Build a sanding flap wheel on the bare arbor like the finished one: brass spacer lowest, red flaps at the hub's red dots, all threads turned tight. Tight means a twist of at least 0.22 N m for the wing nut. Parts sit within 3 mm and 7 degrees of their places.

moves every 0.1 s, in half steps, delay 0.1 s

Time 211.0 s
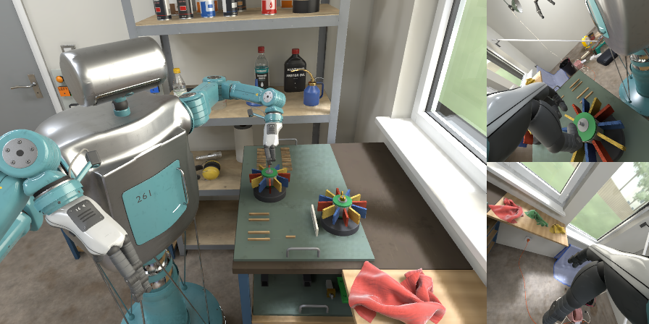C531 R444601336500600500581500441096t515488623i521606624m504606625e381597312 L516647490500600499508501600017t517476607i517431608m506457574e467600559

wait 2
Lt500500501i500499502
Lt501505508i498492510
Lt502518516i498478516
Lt499529515i499472513
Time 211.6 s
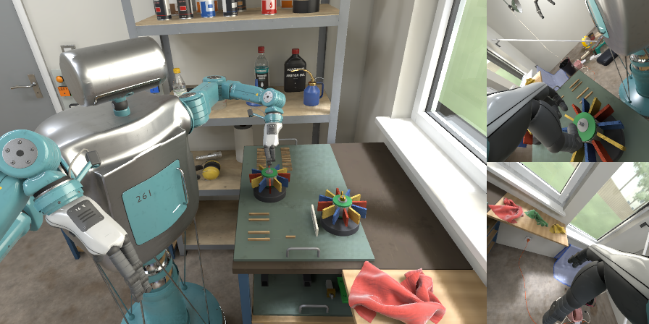C531 R444601336500600500581500441096t515488623i521606624m504606625e381597312 L516648490500600499508501600020t517477609i516428612m506457574e467600559

Lt498529507i501478505
Lt499517501
Lt498507499i500494499
Lt499503499
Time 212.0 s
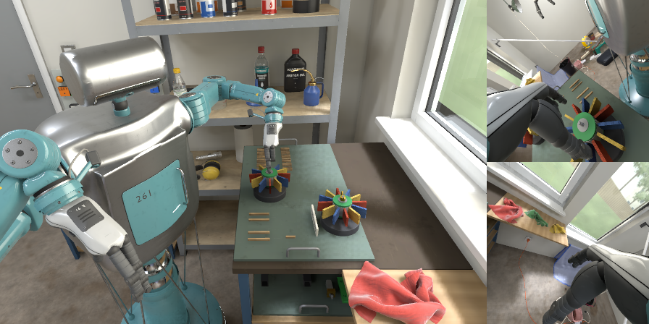C531 R444601336500600500581500441096t515488623i521606624m504606625e381597312 L516648490500600499508501600067t516509624i516398625m506457574e467600559

hold
hold
L501502512500508500500t500495502i500506502
L503504522500518500500t500488502i500512502
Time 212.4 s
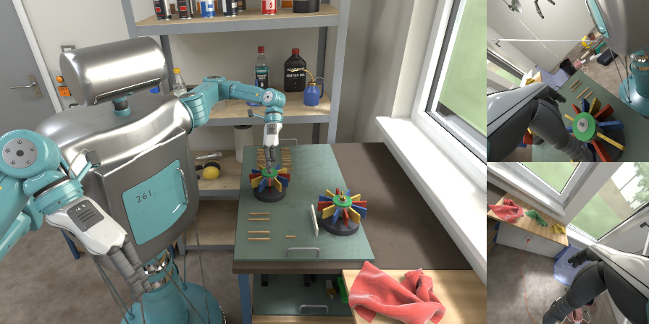C531 R444601336500600500581500441096t515488623i521606624m504606625e381597312 L516648490500600499508501600071t515512623i515394624m506457574e467600559

L504506534500526500500t500484501i500515501
L505508543500532500500i500511500
L506510554500540500500t500491499i500509499
L505512564502548499500t500490500i500511500e518504498
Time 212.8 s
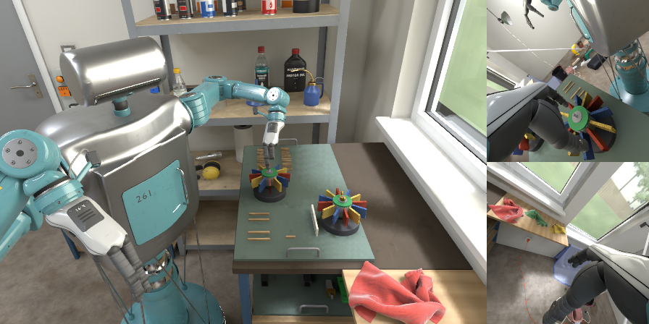C531 R444601336500600500581500441096t515488623i521606624m504606625e381597312 L517649497500600499525501597048t515496625i515410626m506457574e468600559

L506516573502554499500t500486500i500512500
L507516578500558500500t500488500i500512500
L506516580501562502500t500490500i500512500
L508516582502562499500t500492500i500505500
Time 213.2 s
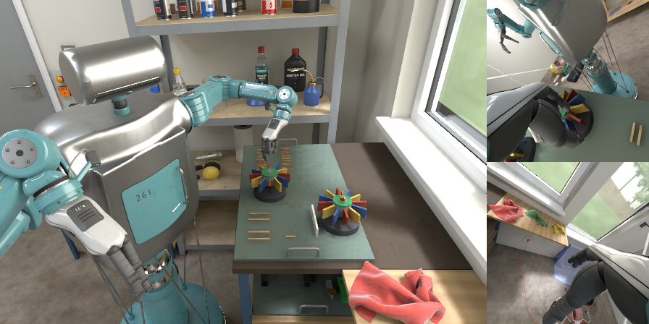C531 R444601336500600500581500441096t515488623i521606624m504606625e381597312 L518652512500600499560501580027t515483624i515424625m506457574e473600558

L508516582502562499500t500498500i500504500e532472493
L508516582502562499500t500497500e533458492
L509518584502562499500i500504499e532454490
L509518581503562498500t500494499i500507499m500500497e529464490
